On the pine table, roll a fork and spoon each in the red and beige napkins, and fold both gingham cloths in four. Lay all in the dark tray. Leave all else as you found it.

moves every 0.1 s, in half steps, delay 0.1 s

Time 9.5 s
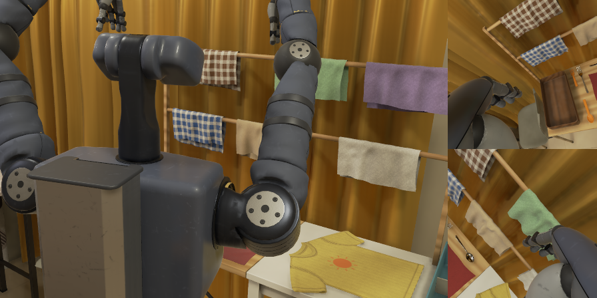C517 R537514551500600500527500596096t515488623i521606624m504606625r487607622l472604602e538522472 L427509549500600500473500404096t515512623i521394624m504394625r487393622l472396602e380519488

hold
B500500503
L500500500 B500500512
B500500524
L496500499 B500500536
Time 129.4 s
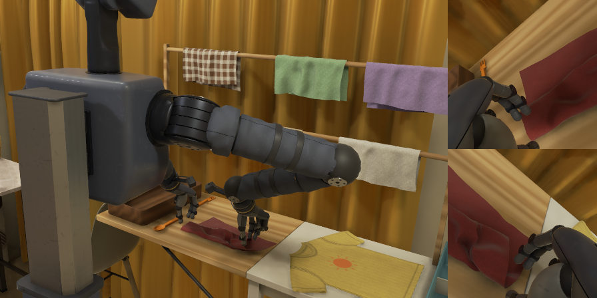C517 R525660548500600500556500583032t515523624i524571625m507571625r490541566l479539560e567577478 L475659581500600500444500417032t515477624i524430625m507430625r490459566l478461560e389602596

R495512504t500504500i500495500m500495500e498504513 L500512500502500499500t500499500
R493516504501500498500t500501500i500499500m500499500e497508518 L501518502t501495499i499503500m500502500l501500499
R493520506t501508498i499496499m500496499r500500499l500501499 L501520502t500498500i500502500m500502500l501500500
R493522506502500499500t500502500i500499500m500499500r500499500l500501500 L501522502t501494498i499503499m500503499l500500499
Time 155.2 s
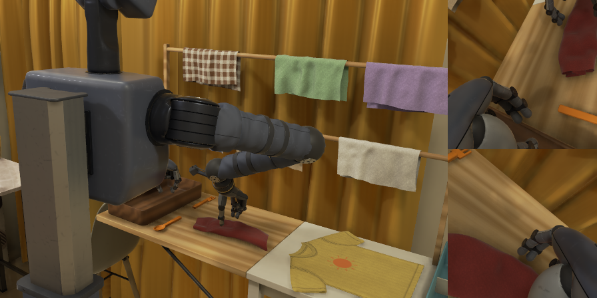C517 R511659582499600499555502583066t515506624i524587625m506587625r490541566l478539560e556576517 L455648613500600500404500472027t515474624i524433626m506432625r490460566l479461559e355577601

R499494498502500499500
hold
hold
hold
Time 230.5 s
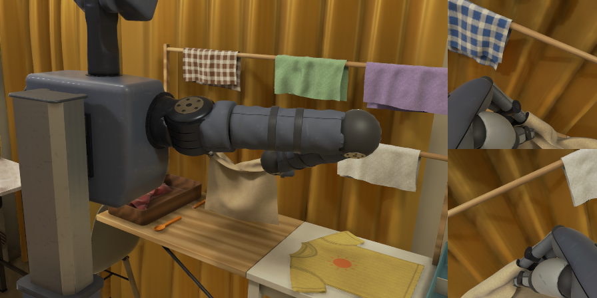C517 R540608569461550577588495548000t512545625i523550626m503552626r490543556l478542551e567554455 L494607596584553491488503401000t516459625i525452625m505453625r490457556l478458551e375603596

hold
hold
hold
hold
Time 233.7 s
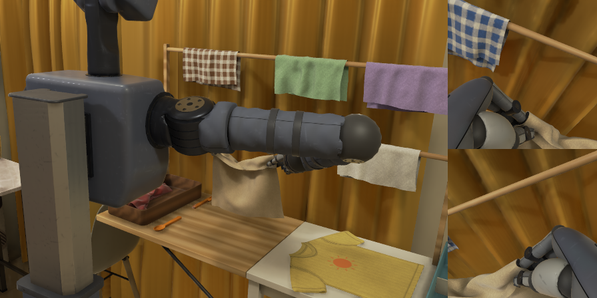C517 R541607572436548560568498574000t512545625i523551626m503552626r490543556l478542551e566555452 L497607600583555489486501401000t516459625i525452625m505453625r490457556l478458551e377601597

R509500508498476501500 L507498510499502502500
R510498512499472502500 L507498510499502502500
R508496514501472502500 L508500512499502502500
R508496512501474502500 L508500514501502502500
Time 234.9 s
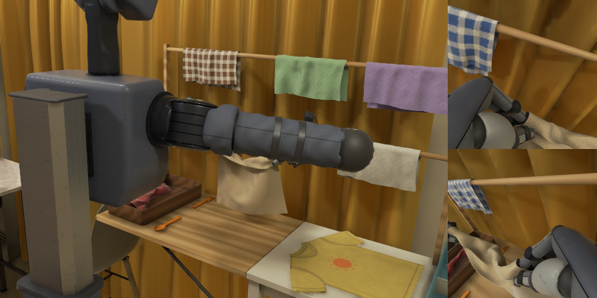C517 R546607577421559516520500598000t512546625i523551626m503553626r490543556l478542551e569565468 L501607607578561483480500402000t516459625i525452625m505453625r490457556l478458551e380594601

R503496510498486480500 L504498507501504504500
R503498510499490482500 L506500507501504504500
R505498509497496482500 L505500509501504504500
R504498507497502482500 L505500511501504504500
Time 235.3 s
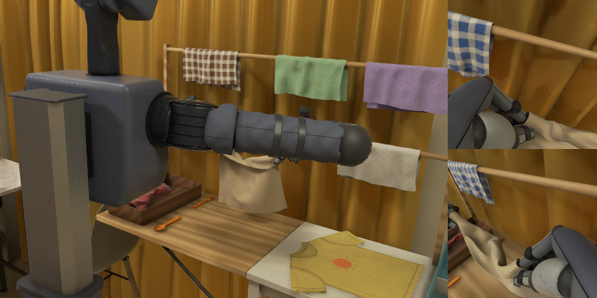C517 R547607579429570508511500599000t512546625i523551626m503553626r490543556l478542551e569564473 L502607609575564482477500403000t516459625i525452625m505453625r490457556l478458551e381592602

R502496508499506484500 L505498511501504504500
R505496509499510484500 L505498511501502504500
R507498510497514482500 L507498510501502504500
R505498511497516482500 L508500512501504504500
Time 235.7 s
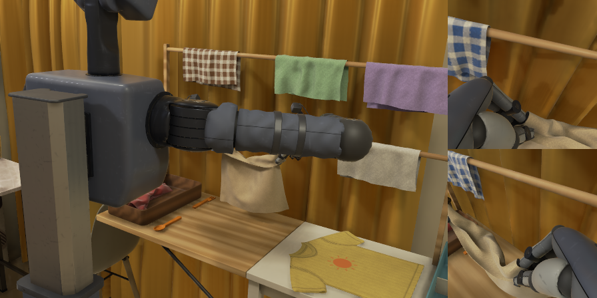C517 R548607581439579510517500599000t512546625i523551626m503553626r490543556l478542551e569561473 L503607611573566480474500403000t516459625i525452625m505453625r490457556l478458551e382590603

R505498511495518485500 L508500512501504504500
R505498509496522487500 L508498512501504504500
R505498509497522489500 L508498512501504504500
R505498509498520492500 L507498510501504504500
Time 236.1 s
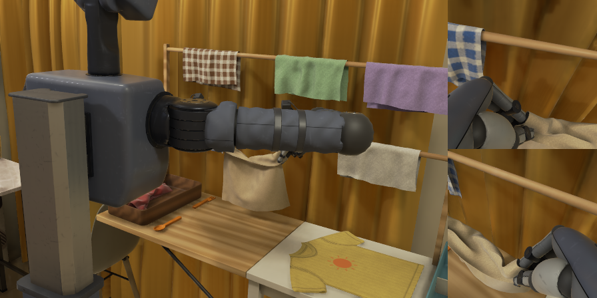C517 R550607584450585516531500595000t513546625i524551626m503553626r490543556l478542551e570558473 L505607614570568479471500404000t516459625i526452625m505453625r490457556l478458551e384588604

R507500510499522496500 L507500510501504504500
R507502510502524499500 L506502513501504504500
R507504508504524505500 L508504512501504504500e506484507
R507506508505526509500e499496498 L508504512502506506500e508484506
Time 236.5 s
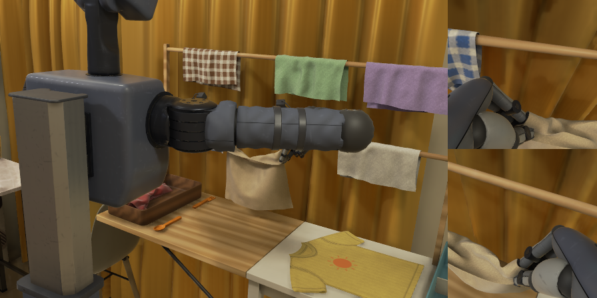C517 R552607586455586524547500588000t513546625i524551626m503552626r490543556l478542551e570556473 L507607616567570477468500405000t516459625i526452625m505453625r490457556l478458551e386586605

R509508508505530509500 L508504512502506506500e509490503
R507508508507528510500 L507506510501504504500e509492503
R504508507507524510500 L507506508503504503500
R503506503506518507500 L504504507503504503500
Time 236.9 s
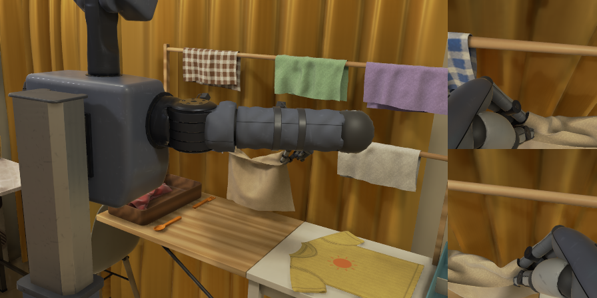C517 R553609589455581538564500577000t513545625i524551626m503552626r490543556l478542551e570557473 L508609619564573475464500407000t516458625i526452625m505453624r490457556l478458551e388583606

R502504501505510503500 L503504503
R502502499502504501500
R500498500
hold
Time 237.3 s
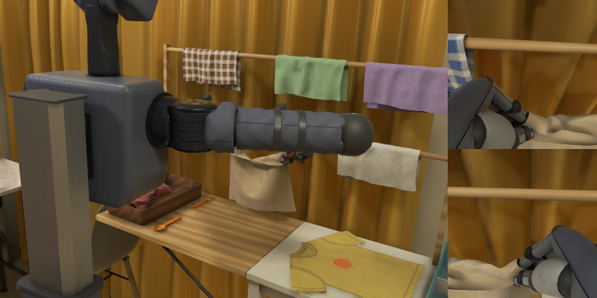C517 R554609589456579543569499572000t513545625i524551626m503552626r490543556l478542551e569558472 L509609619563574475463500407000t516458625i526452625m505453624r490457556l478458551e389583607

hold
R500500500
hold
hold
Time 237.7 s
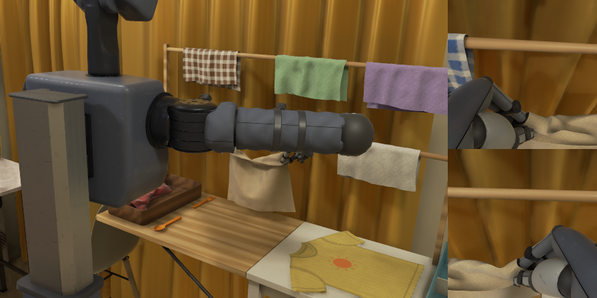C517 R554609589456579543569499572000t513545625i524551626m503552626r490543556l478542551e569558472 L509609619563574475463500407000t516458625i526452625m505453624r490457556l478458551e389583607

hold
hold
hold
hold
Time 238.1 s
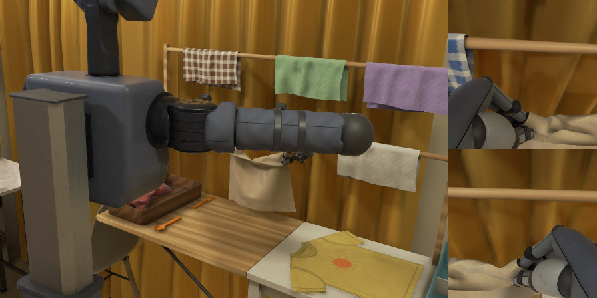C517 R554609589456579543569499572000t513545625i524551626m503552626r490543556l478542551e569558472 L509609619563574475463500407000t516458625i526452625m505453624r490457556l478458551e389583606

hold
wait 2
R499504498501502502500 L498504499
R499510496503502503500 L497508497
R498518494504502505500 L494516495498500499500
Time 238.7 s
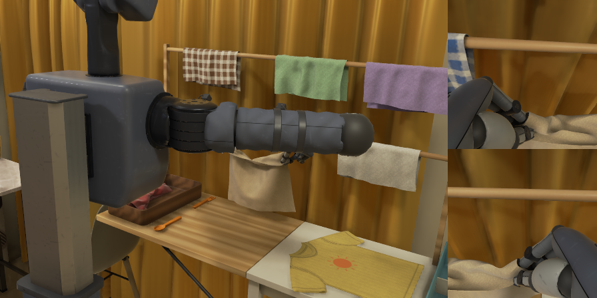C517 R554610589456579543569500572000t513545625i524551626m503552626r490543556l478542551e569558472 L509610619563574475463500407000t516458625i526452625m505453624r490457556l478458551e389583606

R496524493506504505500 L494524493
R493528492506504507500 L492530494499500498500
R492532488506502507500 L491532492499500496500
R492534488506502505500 L491532490
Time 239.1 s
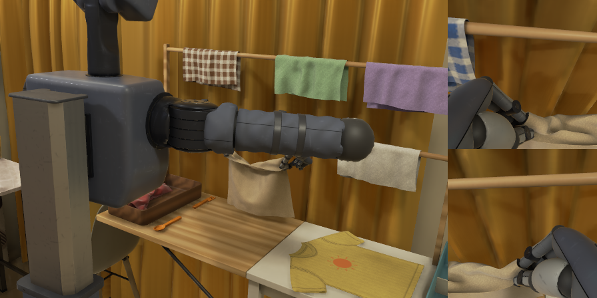C517 R553614588454575547571500570000t513545625i524551626m503552626r490543556l478542551e569561470 L507615618563573474463499407000t516458625i526452625m505453624r490457556l478458551e387586605

R492532488505502503500 L492532488
R491532484 L491532484
R488534481501500502500 L488534481
R485534477 L482536476e482520489
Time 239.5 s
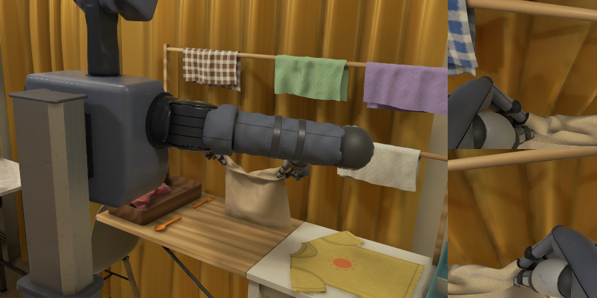C517 R551622585452572550572499570000t513545625i524551626m503552626r490543556l478542551e569565468 L506622615564572474463500407000t516458625i526452625m505453624r490457556l478458551e384591603

R481538472 L479536471e479520487
R478540467 L478538467e477524486
R476540463 L477540465e476528484
R476540463 L476540463e475528480
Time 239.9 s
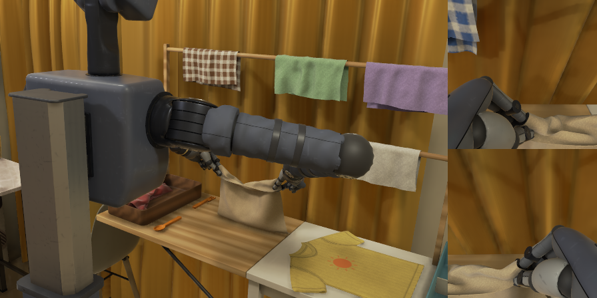C517 R547630579452572550572500570000t513545625i524551626m503552626r490543556l478542551e568568464 L501630609564572474463500407000t515458625i526452625m505453624r490457556l478458551e380596600

R474540464 L476540463e477528478
R475538466 L477538465e477526480
R478538467 L476538468e477526480
R478536467 L478536467e479524479
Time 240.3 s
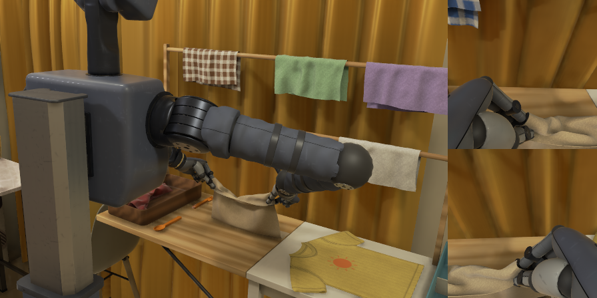C517 R542639571452572550572500570000t513545625i524551626m503552626r490543556l478542551e566572459 L496639601564572474463500407000t515458625i526452625m505453624r490457556l478458551e375603596

R480536468 L480536468e479524479
R480536468 L480536468e481522479
R478536469 L478536469
R478534469 L478536469
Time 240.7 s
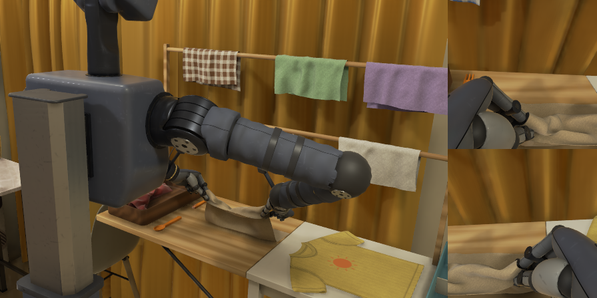C517 R537647564452572550572500570000t513545625i524551626m503552626r490543556l478542551e565575456 L491647594564572474463500407000t515458625i526452625m505453624r490457556l478458551e371608591

R478536469 L478534469
R479534471 L480532468
R481530472 L481530470
R483528472e496506495 L481528472
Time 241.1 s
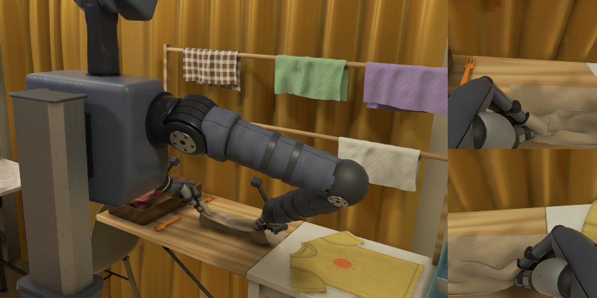C517 R532655557452572550572500570000t513545625i524551626m503552626r490543556l478542551e563579453 L487655587564572474463500407000t515458625i526452625m505453624r490457556l478458551e367613585

R481524472 L481526472
R482522474 L481522472
R481522472 L481520472e485508484
R481520472 L481520472e485508486
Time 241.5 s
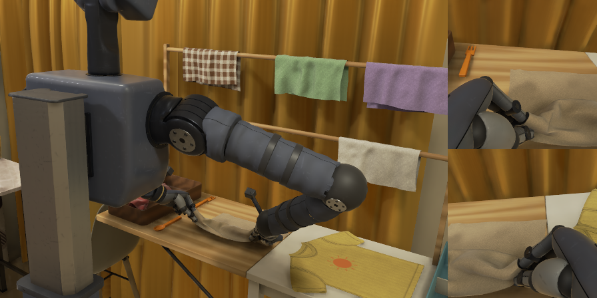C517 R528661551452572550572500570000t513545625i524551626m503552626r490543556l478542551e562580452 L482660581564572474463499407000t515458625i526452625m505453624r490457556l478458551e363616580

R481520472 L481520472
R484518474 L482518474
R485514477 L485514477
R488510483 L488510483
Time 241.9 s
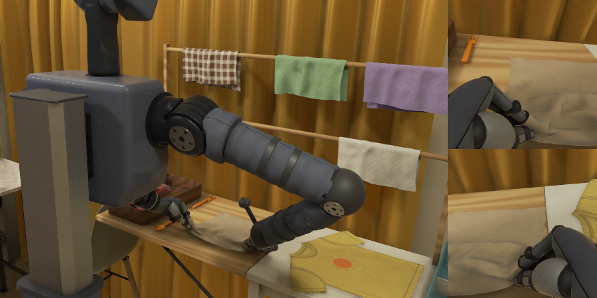C517 R524665545452572550572500570000t513545625i524551626m503552626r490543556l478542551e561582450 L478665575564572474463500407000t515458625i526452625m505453624r490457556l478458551e359618576

R493506490 L495506489
R496504495 L498504494
hold
hold
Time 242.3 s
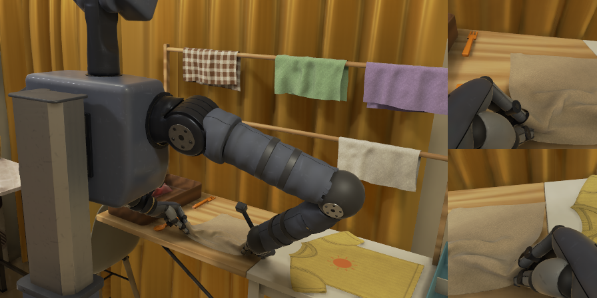C517 R522667542452572550572500570000t513545625i524551626m503552626r490543556l478542551e560583449 L477666572564572474463500407000t515458625i526452625m505453624r490457556l478458551e358620574

hold
R500500500499500498500 L496500501
R498500499 L494500502
R498500499498498499500 L490500503501500502500
R498502499497496497500 L487502504
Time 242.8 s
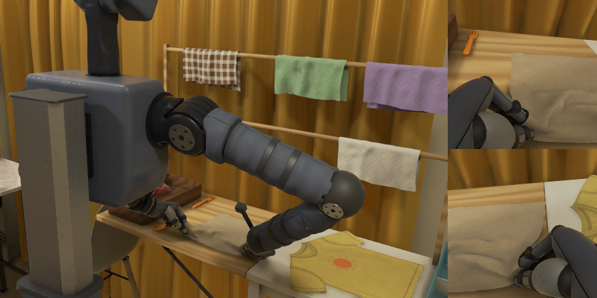C517 R522667542452573550572499570000t513545625i524551626m503552626r490543556l478542551e560583449 L476666572564572474463499407000t515458625i526452625m505453625r490457556l478458551e357619574

R498502499497496497500 L487502506501500504500
R495502497497498497500 L487502506
R497500497497498497500 L489502503502500501500
L492502502502500501500
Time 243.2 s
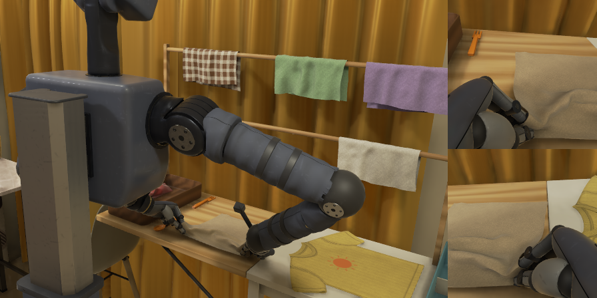C517 R522667541453575547570499571000t513545625i524551626m503552626r490543556l478542551e561583449 L473667573563574475463499407000t516458625i526452625m505453625r490457556l478458551e355618574

L494500502
hold
hold
hold
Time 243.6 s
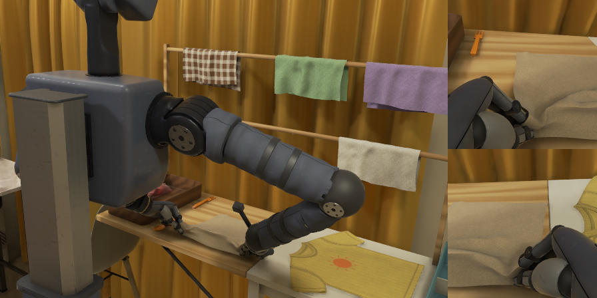C517 R521667541453575546569500572000t513545625i524551626m503552626r490543556l478542551e561582449 L472667574562574475463500407000t516458625i526452625m505453625r490457556l478458551e355618574

hold
Rt504519493i498491497m502491495r500499501l500500501 Lt501482492i496507497m501506496r500500501l500501501
Rt503502498i500502499m503501498r500499502l500499503 Lt500497497i498496500m501494499r500501504l501501504
Rt502484500i500512500m503511499r500498505l501498507 Lt500511500i499486501m501483501r500502508l501502507
Rt502487499i500514499m502514499r500498509l501498504 Lt499515500i500483501m500482501r500502505l501501504
Rt501480499i499514499m502514500l500499502 Lt499515500i500483498m500484501
